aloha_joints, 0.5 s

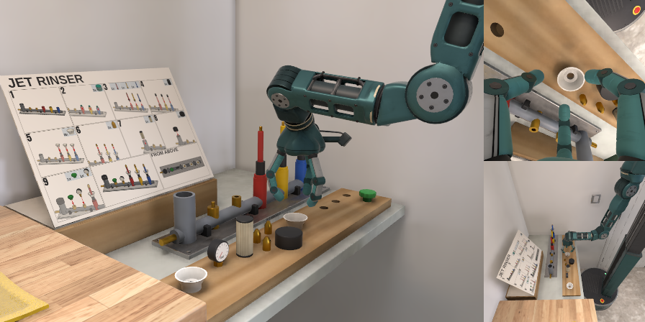R joints -30 6 90 -40 -95 -94, 406 104 71, 0 0 -100, -49 87 0, 64, tips 0 -41 152, 35 20 152, -35 20 153. Torso joints 830. Base. Camera -339 673 382, 84 -48 -25, -50 -87 0
[-0.517, 0.108, 1.576, -0.701, -1.660, -1.647, 0.44, 0.000, -0.041, 0.152, 0.035, 0.020, 0.152, -0.035, 0.020, 0.153, 0.830, 0.000, 0.000, 0.000]

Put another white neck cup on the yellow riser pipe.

[-0.557, 0.109, 1.502, -0.697, -1.625, -1.573, 0.44, 0.000, -0.040, 0.152, 0.036, 0.020, 0.152, -0.034, 0.020, 0.153, 0.830, 0.000, 0.000, 0.000]
